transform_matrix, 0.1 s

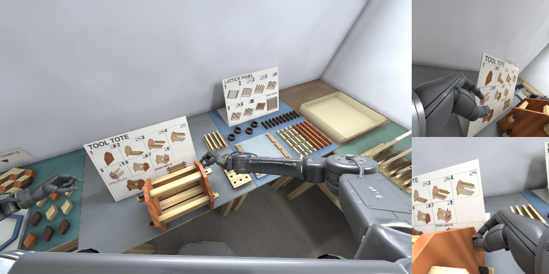R 461 31 127, -24 75 -62, 97 23 -10, 0, tips 11 34 104, 14 47 106, 6 37 53, -8 36 47, -19 35 43. L 331 484 200, 7 -94 -32, -99 -11 9, 8, tips 12 -25 105, 13 -53 105, 5 -36 62, -8 -33 56, -18 -33 50. Base. Camera 129 3 738, 63 1 -78, 2 -100 0
right matrix: -0.074 0.968 -0.241 0.461 0.623 0.233 0.746 0.031 0.778 -0.095 -0.620 0.127; gripper: 0.000; thumb: 0.011 0.034 0.104; index: 0.014 0.047 0.106; middle: 0.006 0.037 0.053; ring: -0.008 0.036 0.047; little: -0.019 0.035 0.043
left matrix: 0.119 -0.990 0.075 0.331 -0.315 -0.109 -0.943 0.484 0.942 0.089 -0.325 0.200; gripper: 0.008; thumb: 0.012 -0.025 0.105; index: 0.013 -0.053 0.105; middle: 0.005 -0.036 0.062; ring: -0.008 -0.033 0.056; little: -0.018 -0.033 0.050
base: 0.000 0.000 0.000

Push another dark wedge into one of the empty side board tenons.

right matrix: -0.068 0.970 -0.235 0.460 0.635 0.224 0.740 0.032 0.770 -0.099 -0.631 0.122; thumb: 0.017 0.062 0.090; index: 0.019 0.021 0.091; ring: -0.008 0.035 0.048; little: -0.018 0.035 0.043
left gripper: 0.007; thumb: 0.012 -0.025 0.104; ring: -0.008 -0.033 0.055
